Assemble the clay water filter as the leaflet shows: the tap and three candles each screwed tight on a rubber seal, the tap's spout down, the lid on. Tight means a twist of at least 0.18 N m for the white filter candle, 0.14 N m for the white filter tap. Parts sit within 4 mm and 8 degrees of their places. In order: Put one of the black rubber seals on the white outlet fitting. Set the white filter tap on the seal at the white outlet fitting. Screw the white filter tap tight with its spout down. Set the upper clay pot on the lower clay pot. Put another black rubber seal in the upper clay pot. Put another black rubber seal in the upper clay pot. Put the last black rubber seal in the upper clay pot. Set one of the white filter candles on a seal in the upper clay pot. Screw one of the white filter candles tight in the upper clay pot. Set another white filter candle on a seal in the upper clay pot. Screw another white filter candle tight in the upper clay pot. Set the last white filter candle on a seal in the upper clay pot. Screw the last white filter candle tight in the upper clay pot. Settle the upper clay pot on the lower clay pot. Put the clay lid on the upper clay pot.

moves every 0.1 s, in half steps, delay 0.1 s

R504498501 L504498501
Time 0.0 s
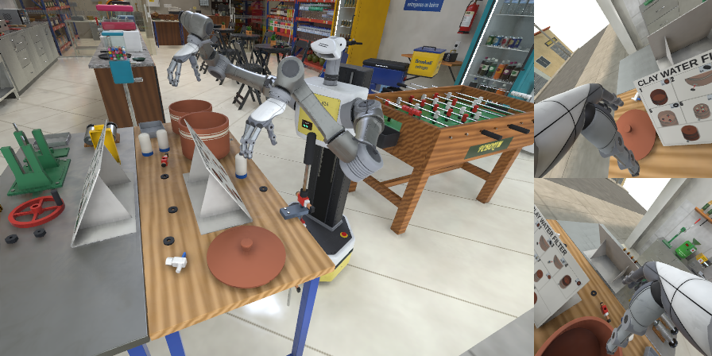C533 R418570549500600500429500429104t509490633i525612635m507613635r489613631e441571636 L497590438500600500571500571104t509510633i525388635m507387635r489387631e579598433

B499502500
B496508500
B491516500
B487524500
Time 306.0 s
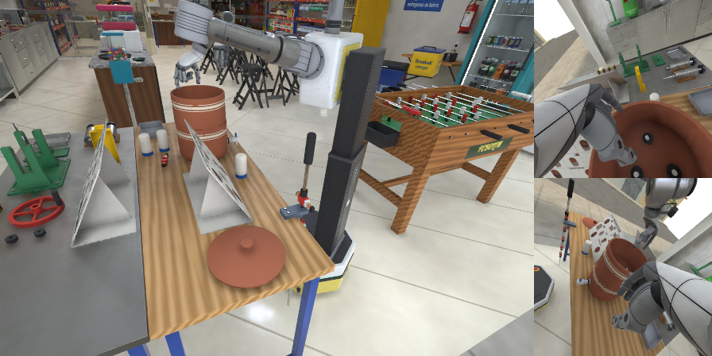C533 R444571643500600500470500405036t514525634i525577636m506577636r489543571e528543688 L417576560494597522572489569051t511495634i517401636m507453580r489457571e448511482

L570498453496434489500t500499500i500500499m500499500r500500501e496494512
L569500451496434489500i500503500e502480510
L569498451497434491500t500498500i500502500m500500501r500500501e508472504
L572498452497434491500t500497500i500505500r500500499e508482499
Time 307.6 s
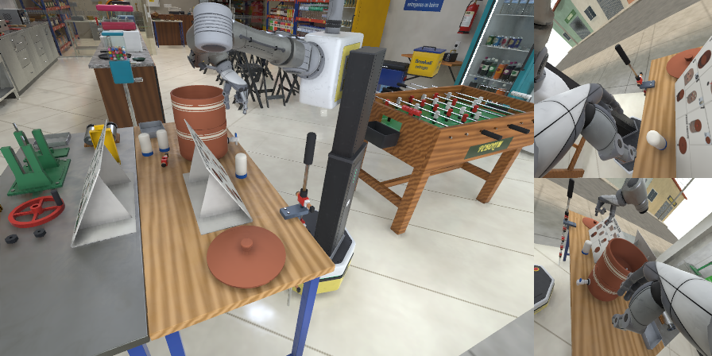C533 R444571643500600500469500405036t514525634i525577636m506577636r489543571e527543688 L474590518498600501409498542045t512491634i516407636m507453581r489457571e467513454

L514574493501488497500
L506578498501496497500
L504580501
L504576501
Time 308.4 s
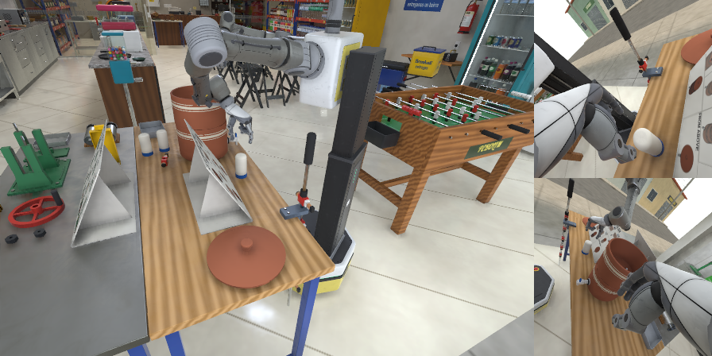C533 R444571643500600500469500405036t514525634i525577636m506577636r489543571e528543688 L477622515501600500405501531045t512491634i516407636m507453581r489457571e459523459

L504508501
L503502501
hold
hold
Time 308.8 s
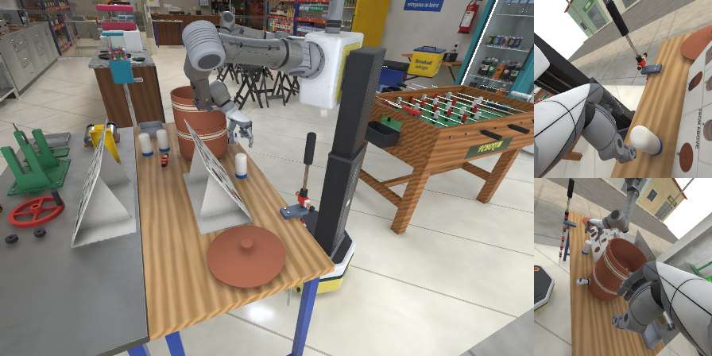C533 R444571643500600500469500405036t514525634i525577636m506577636r489543571e528543689 L477625515501600500405500531045t512491634i516407636m507453581r489457571e458524460

hold
L503506501
L503518501
L500534500
L500546500
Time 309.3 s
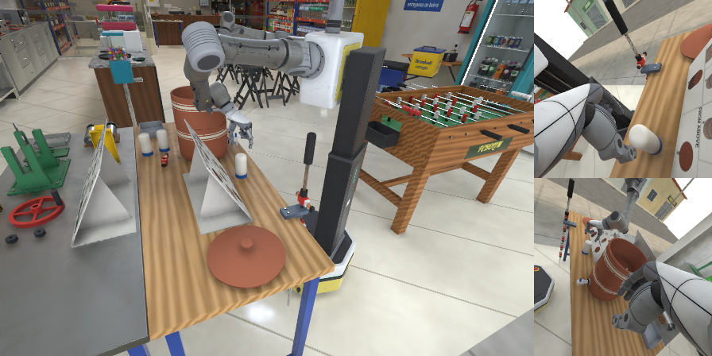C533 R444571643500600500469500405036t514525634i525577636m506577636r489543571e528543688 L477627516500600500405500531045t512491634i516407636m507453581r489457571e457526461

L501550502499500503500
L501548502
L503540501
L504530501
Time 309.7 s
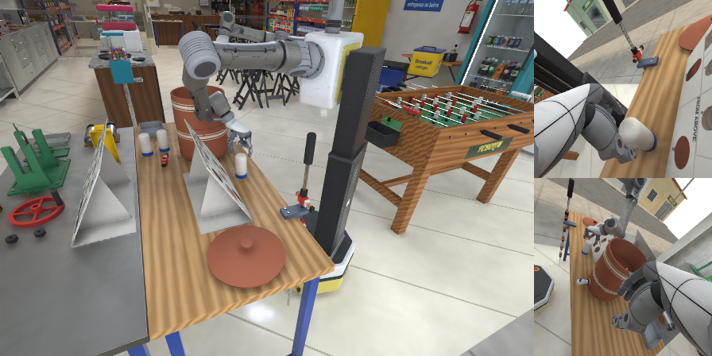C533 R444571643500600500469500405036t514525634i525577636m506577636r489543571e527543688 L477638516500600500405500531045t512491634i516407636m507453581r489457571e453532465

L502520499
L502512499
hold
hold
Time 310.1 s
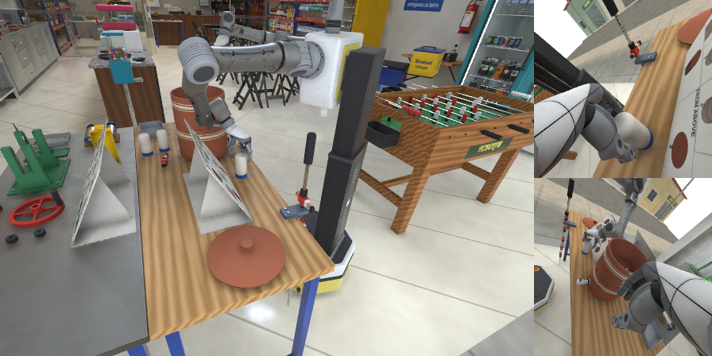C533 R444571643500600500469500405036t514525634i525577636m506577636r489543571e528543689 L477644516500600500405500531045t512491634i516407636m507453581r489457571e452535467

L503498501
hold
Lt500501500i500501500
Lt500498500i500504500
hold
Li500504500
Lt500498500i500505500
hold
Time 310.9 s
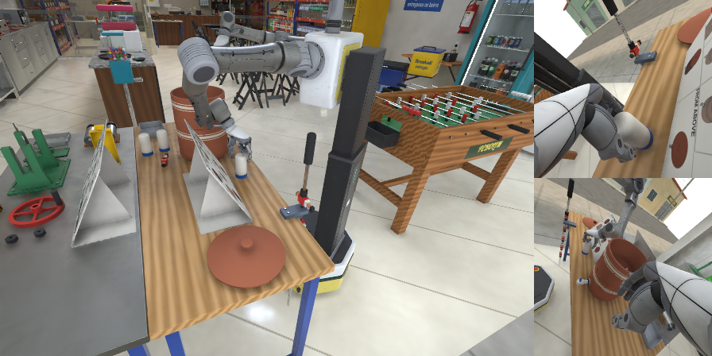C533 R444571643500600500469500405036t514525634i525577636m506577636r489543571e528543688 L477644516500600500405500531041t512490634i516411636m507453581r489457571e452536467

Lt500498500i500505500
Li500505500
Li500505500
Lt500498500i500500499
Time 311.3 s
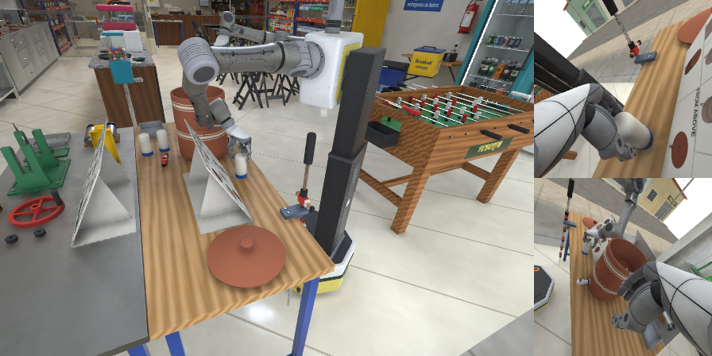C533 R444571643500600500469500405036t514525634i525577636m506577636r489543571e528543688 L477644516500600500405500531037t512488634i516417636m507453581r489457571e452536467

Lt500498500i500499500
Lt500497500
Lt501497500
Lt501496500
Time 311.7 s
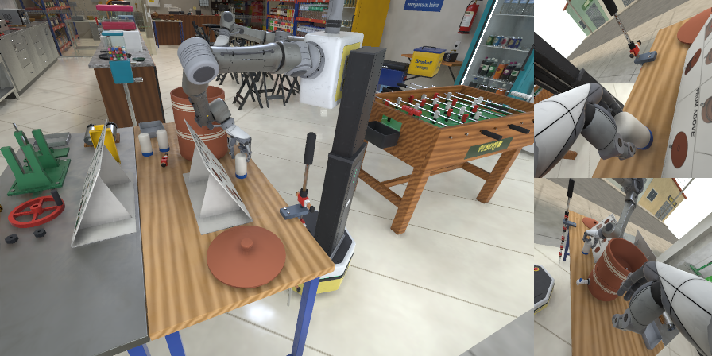C533 R444571643500600500469500405036t514525634i525577636m506577636r489543571e528543688 L477644516500600500405500531034t513485634i516416636m507453581r489457571e452536467

Lt501496500
hold
Lt501496500
hold
Lt501496500
Lt500496499i501506499m500500499
Lt501487497i502516497m500500497r500500498
Lt502477495i503525495m500500496r500500497
Lt502475494i503526494r500500497
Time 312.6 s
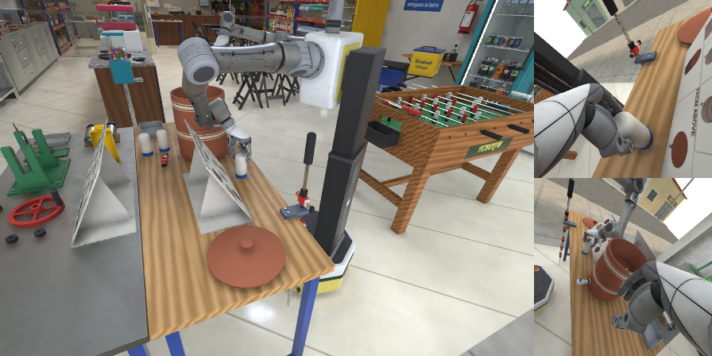C533 R444571643500600500469500405036t514525634i525577636m506577636r489543571e528543688 L477644516500600500405500531028t514480634i517417635m507453580r489457571e452536467

Lt502474494i502526494m500500497r500500497
Lt502474494m500500497r500500497
Lt502474494m500500497r500500497
Lt502474493m500500497r500500497
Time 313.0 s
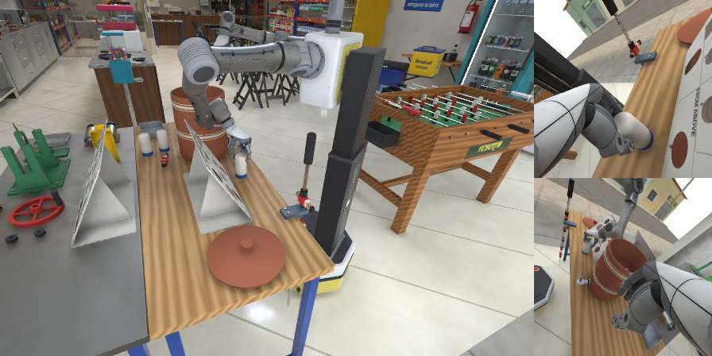C533 R444571643500600500469500405036t514525634i525577636m506577636r489543571e528543688 L477644516500600500405500531027t514479634i516419635m507453575r489456567e452536467

Lt502474493m500500497r500499497
L503494501t502474493m500500497r500499497
L504488501t502474494m500500497
L504476499t502474494m500500497r500499498
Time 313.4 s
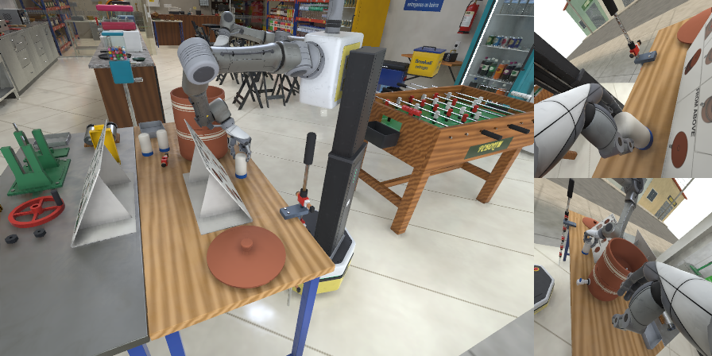C533 R444571643500600500469500405036t514525634i525577636m506577636r489543571e528543688 L477644516500600500405500531027t514479634i516418635m507453572r489456563e452535467

L502462499t502474494m500499498
L503442501t502474494m500499498r500499499
L503428501500498500500t502474494r499498499
L503420501t502474494m500499499e523454481
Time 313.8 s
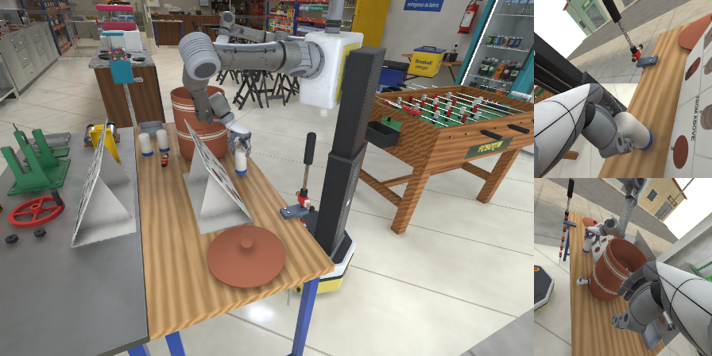C533 R444571643500600500469500405036t514525634i525577636m506577636r489543571e528543689 L477636515499600500405499531027t514479634i516418635m507452569r489455561e454531464

L504416501t502474494
L505412502t502474494
L503412501t502474494
L502414499t502474494
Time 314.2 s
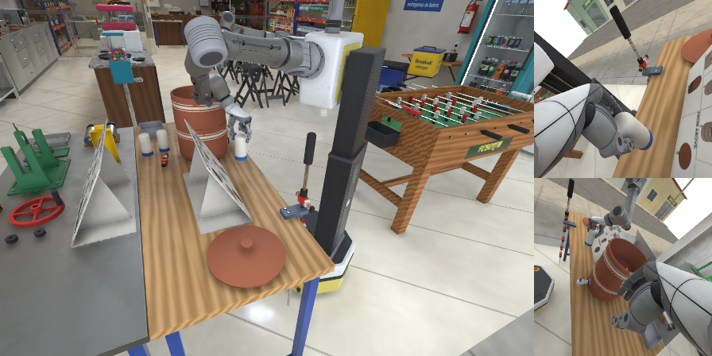C533 R444571643500600500469500405036t514525634i525577636m506577636r489543571e528543689 L477618516499600500405499530028t514479634i516418635m507451568r488453560e461521458

L503416501t502474494
L503414501t501474494
L503414501t501474494
L503414501t501474493
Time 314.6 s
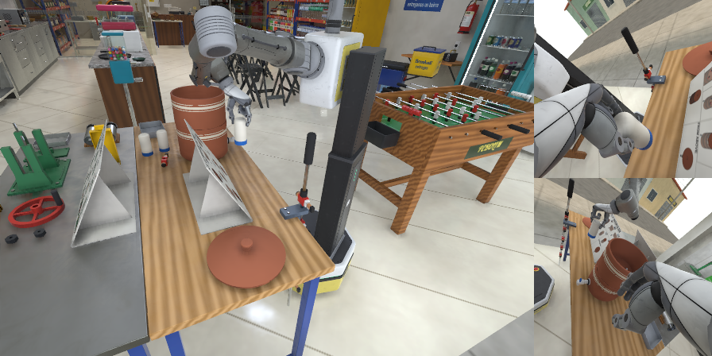C533 R444571643500600500470500405036t514525634i525577636m506577636r489543571e527543688 L477599515499600500405499530028t514479634i516419635m507451568r488453560e469514452

L503414501t501474493
L501414504t501474493
L498416507500496500500t501474494
L487422517500488500500t501474494
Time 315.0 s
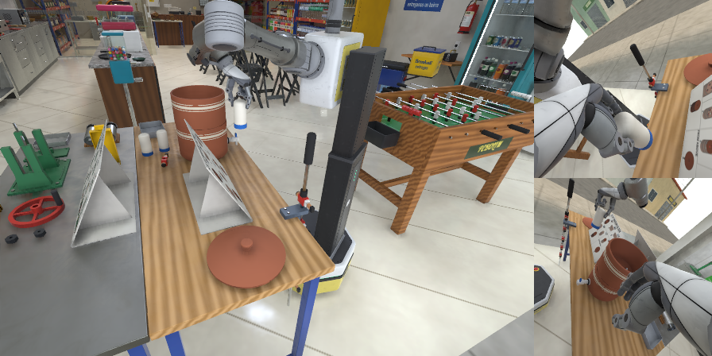C533 R444571643500600500470500405036t514525634i525577636m506577636r489543571e527543688 L477581516499600500405499530028t514479634i516418635m507451568r488453560e475511449

L477430530497478499500t501475494
L460442549497462499500t501474494
L447450564500450500500t501474494
L439454573500444500500t501474494
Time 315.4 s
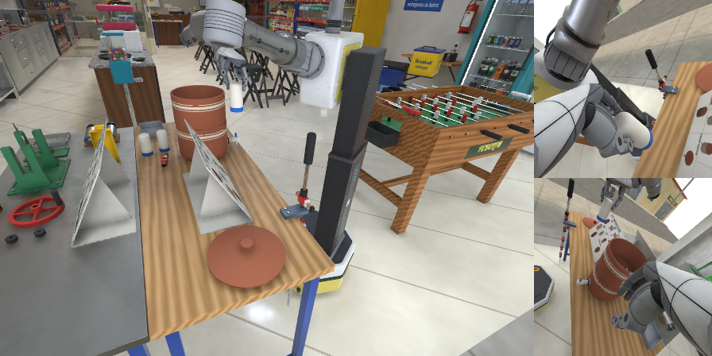C533 R445571643500600500469500405036t514525634i525577636m506577636r489543571e527543688 L471566522500600500401500513028t514479634i516418635m507451568r488453560e473509450

L438458576500442500500t501474493e462492537
L438466576503440501500t501474493e468492535
L438472576503440503500t501474493e470494534
L438482576501440502500t501474494e468496535
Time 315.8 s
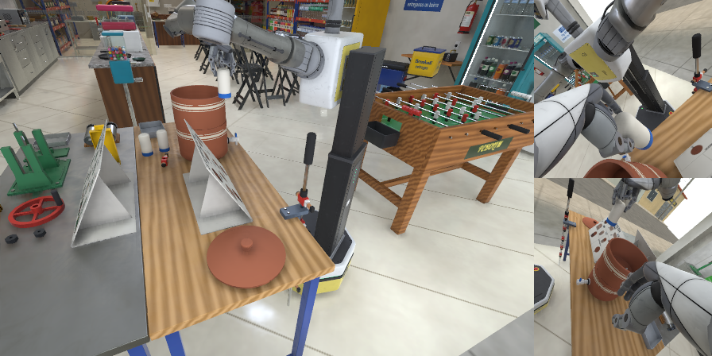C533 R444571643500600500469500405036t514525634i525577636m506577636r489543571e527543688 L457557537500600499404500471028t514479634i516418635m507451568r488453560e466508457

L436490576501440502500t501474494
L438498576503442503500t501474494
L443504570503444503500t501474494
L455514557503454501500t501474493i504526494
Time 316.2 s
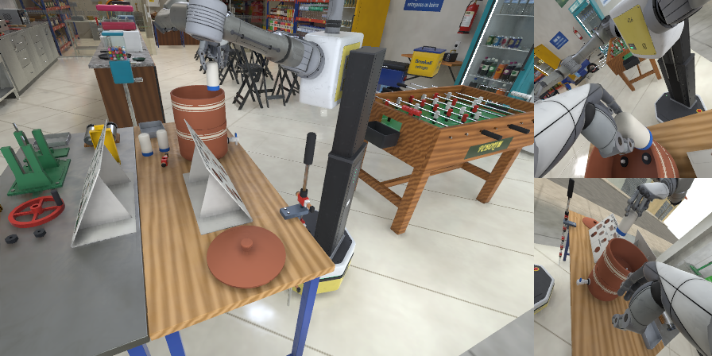C533 R444571643500600500469500405036t514525634i525577636m506577636r489543571e528543689 L443555554501600499426500433028t514479634i516418635m507451568r488453560e460508464

L468522541503468503500t501474493
L483524523501482504500t500474493
L495520508501492502500t500474493
L501514504501496502500t500475493
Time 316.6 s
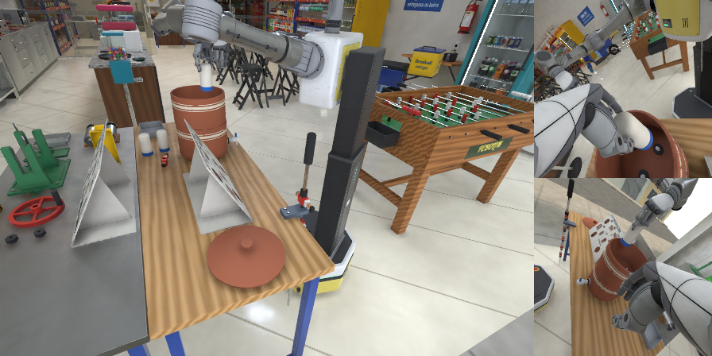C533 R444571643500600500469500405036t514525634i525577636m506577636r489543571e528543689 L435559563501600499445500416028t514479634i517418635m507451568r488453560e457509468

L503506501t500475493
L503500501t501475494
Lt501474494
Lt501474494
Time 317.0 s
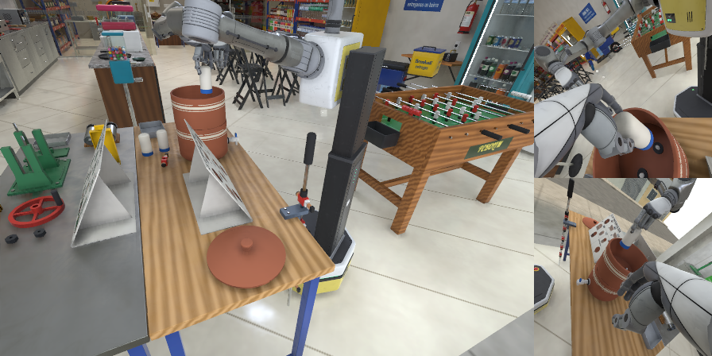C533 R444571643500600500469500405036t514525634i525577636m506577636r489543571e528543689 L435562563500600500447500415028t514479634i518418635m507451568r488453560e457509468

Lt501474494
Lt501474494
Lt501474494
L504500501t501474493
L504512501t501474493
L504528499t502474493
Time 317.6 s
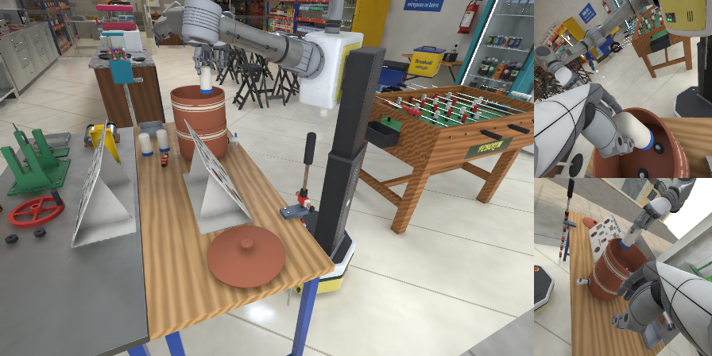C533 R444571643500600500469500405036t514525634i525577636m506577636r489543571e528543689 L435562563500600500447500415028t514479634i518419635m507451568r488453560e457509468

L502548499t502474494
L502562499t502474494e490514508
L504568499502502499500t502474494e490514508
L504566499t502474494
